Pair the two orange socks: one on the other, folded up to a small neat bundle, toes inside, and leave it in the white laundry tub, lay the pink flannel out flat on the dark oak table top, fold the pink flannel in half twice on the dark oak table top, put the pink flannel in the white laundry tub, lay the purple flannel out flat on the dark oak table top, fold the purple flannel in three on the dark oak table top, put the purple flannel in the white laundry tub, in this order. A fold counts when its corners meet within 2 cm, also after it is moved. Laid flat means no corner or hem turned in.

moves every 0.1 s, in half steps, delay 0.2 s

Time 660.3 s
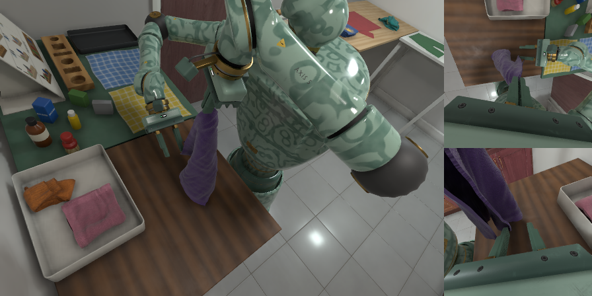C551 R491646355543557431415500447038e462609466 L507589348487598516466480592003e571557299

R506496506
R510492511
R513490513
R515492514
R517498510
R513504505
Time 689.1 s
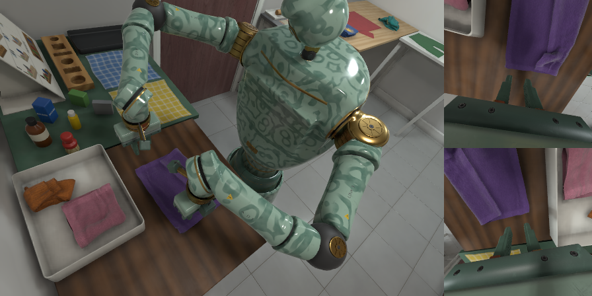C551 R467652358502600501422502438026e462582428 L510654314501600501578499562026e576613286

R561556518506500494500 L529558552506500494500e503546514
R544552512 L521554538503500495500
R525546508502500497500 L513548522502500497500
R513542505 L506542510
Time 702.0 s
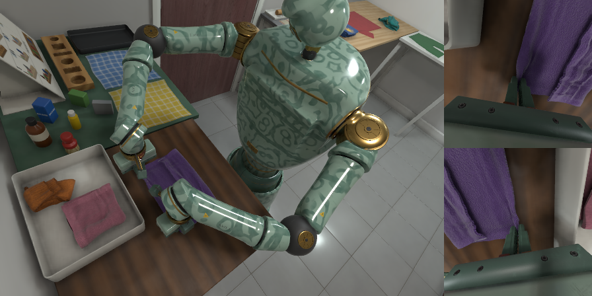C551 R465675351504600503424505435005e464597418 L501678311503600503576495565005e571630296

R518472517496500507500 L523466516494500506500
R530456525495500509500 L536450526493500508500
R537458531491500511500 L544452536492500509500
R541468533490500513500 L546464537489500510500
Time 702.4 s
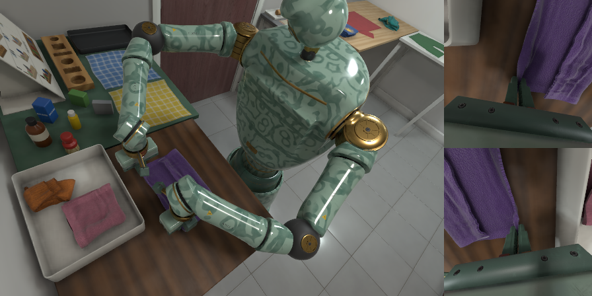C551 R467671353500600500424501435005e462593423 L504673313499600500576500565005e575627291

R532482528491500511500 L536480529489500510500
R520490517492500509500 L525490520492500509500
R509496508 L513496510
hold
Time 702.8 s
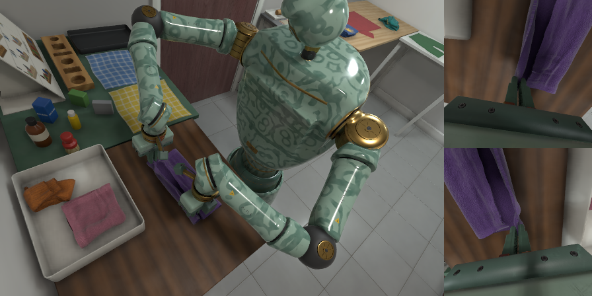C551 R474665360492599493425490435005e460589430 L512666320491599493575511565005e580625288

hold
hold
R509500508497500505500 L509500505495498504500e506510501
R519500516494500510500 L519502511492498509500
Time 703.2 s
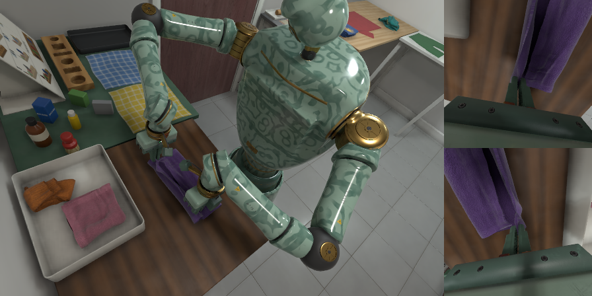C551 R475665360491599492425488435005e460588431 L513666321490599492575512565005e580625288

R529502526487498518500 L532504521485500517500
R538502534482500522500 L541504529482500519500
R543504537481500524500 L547508535481500521500
R543508537483500520500 L546510532483500520500
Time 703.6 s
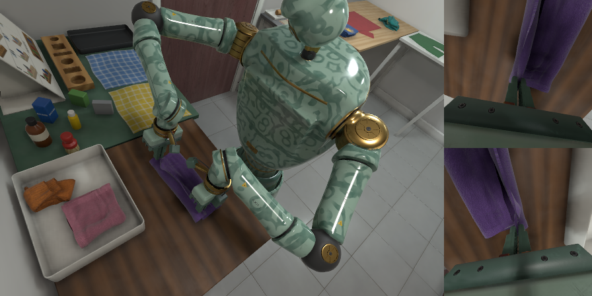C551 R480665364482597485427477436005e460588435 L518667324481597485573524564005e584628287

R537512531489500514500 L539516528489500514500
R528514524492500509500 L531520523493500508500
R515516514 L516518512
R506516506 L507514504
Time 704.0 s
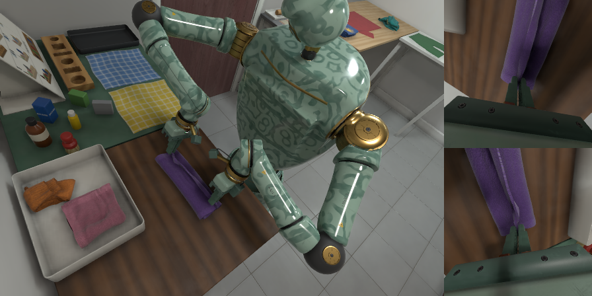C551 R488668371471592474430461440005e460589435 L527669331469592475569540560005e587631287

L502508501
hold
hold
R502500504 L503500499
